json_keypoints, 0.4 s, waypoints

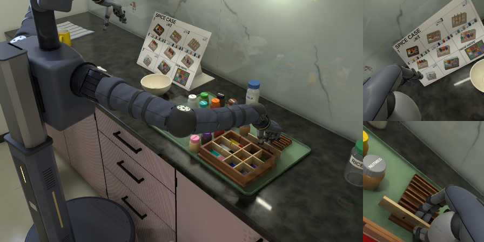R 490 -650 42, 0 -1 -100, 99 -15 1, 12, tips 15 33 125, 24 60 126, 6 60 125, -10 41 66, -21 39 60. L 479 149 334, 0 0 -100, -100 0 0, 96, tips 15 12 123, 21 -106 124, 4 -106 125, -13 -107 122, -28 -104 102. Base. Camera -621 -1148 960, 63 52 -57, 64 -77 0
{"right": {"points": [489.2, -649.5, 162.3, 474.2, -647.8, 42.2, 505.4, -652.6, 42.4], "thumb": [15.1, 33.4, 124.7], "index": [23.6, 59.9, 125.8], "middle": [6.2, 60.1, 125.3], "ring": [-9.6, 40.8, 66.2], "little": [-21.1, 38.8, 59.5]}, "left": {"points": [479.4, 148.9, 453.5, 421.3, 148.9, 333.5, 537.3, 148.9, 333.5], "thumb": [15.1, 12.0, 123.1], "index": [21.1, -105.7, 124.2], "middle": [4.0, -106.2, 125.3], "ring": [-12.5, -106.9, 121.5], "little": [-28.1, -104.4, 102.2]}, "base": [0.0, 0.0, 0.000]}

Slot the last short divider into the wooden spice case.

{"right": {"points": [489.4, -649.5, 162.4, 480.1, -648.7, 42.4, 499.9, -651.7, 42.5], "thumb": [15.1, 39.9, 124.8], "index": [23.6, 52.8, 126.0], "middle": [6.3, 54.6, 125.3], "ring": [-9.7, 40.8, 66.3], "little": [-20.8, 38.8, 59.6]}}
